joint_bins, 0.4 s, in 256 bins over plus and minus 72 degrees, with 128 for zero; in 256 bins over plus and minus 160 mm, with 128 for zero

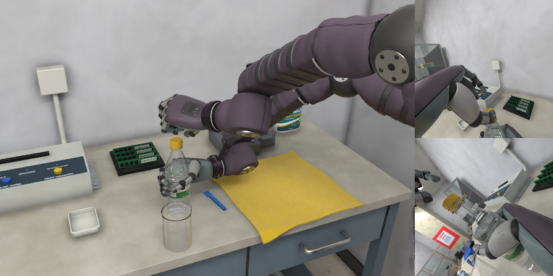R joints 19 66 9 68 92 55 -57, 744 -47 112, 6 100 0, 100 -6 1, 8, tips 15 20 142, 19 47 136, 4 38 135, -12 45 134, -27 61 120. L joints -28 40 2 92 46 -29 -28, 738 -95 255, 53 -43 -73, -84 -17 -51, 27, tips 15 -11 139, 15 -72 140, 6 -35 80, -9 -32 70, -23 -32 62. Torso joints 533. Camera 330 684 682, 34 -82 -46, -92 -39 0

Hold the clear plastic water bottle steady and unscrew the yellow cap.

128 128 128 128 128 128 128 0 129 127 128 128 127 127 128 127 127 128 129 129 128 128 128 148 127 149 126 76 156 108 61 128 128 128 128 128 128 128 128 128 128 128 128 128 128 128 128
